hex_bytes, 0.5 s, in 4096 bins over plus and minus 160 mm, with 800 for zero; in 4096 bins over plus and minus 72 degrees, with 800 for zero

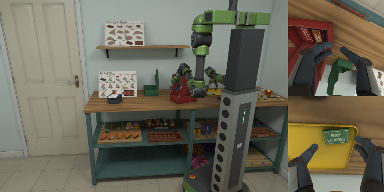R 751 597 2134, -3 99 12, -97 0 -24, 92, tips 0 -55 146, 12 54 147, -12 54 147. L 291 501 1821, -1 92 40, -94 13 -32, 20, tips 0 19 146, 12 -18 146, -12 -17 146. Base. Camera 1542, 0 30 95, 100 1 0

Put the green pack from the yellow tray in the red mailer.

8208059498008008005638008378018007C88018007BB801800800800800800800D7E800800800800800800800800800800800800
